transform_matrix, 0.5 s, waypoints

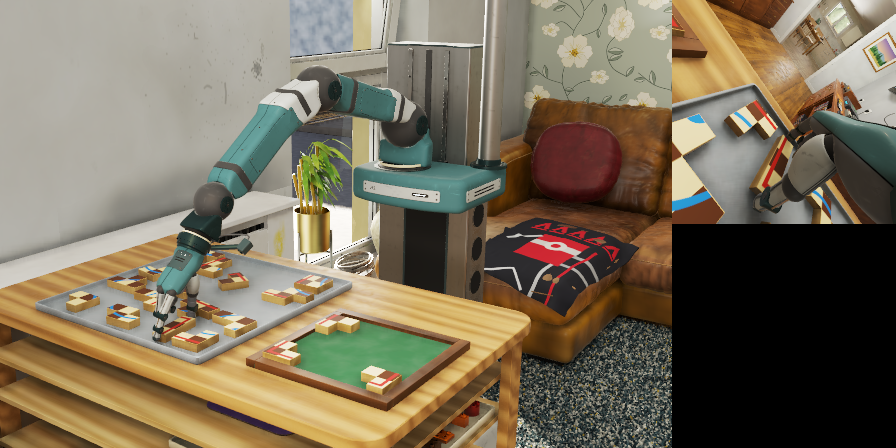R 802 -37 24, 2 -15 -99, 99 14 0, 59, tips 15 -4 124, 15 97 125, 6 44 74. Base. Camera 1786 1024 610, -79 -56 -27, -58 82 0
matrix: -0.135 0.991 0.021 0.802 0.980 0.137 -0.147 -0.037 -0.149 0.000 -0.989 0.024; gripper: 0.059; thumb: 0.015 -0.004 0.124; index: 0.015 0.097 0.125; middle: 0.006 0.044 0.074
base: 0.000 0.000 0.000

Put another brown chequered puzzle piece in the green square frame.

matrix: -0.144 0.989 0.022 0.789 0.978 0.145 -0.147 -0.028 -0.149 0.000 -0.989 0.056; gripper: 0.044; thumb: 0.015 0.004 0.125; index: 0.015 0.089 0.126; middle: 0.006 0.044 0.068
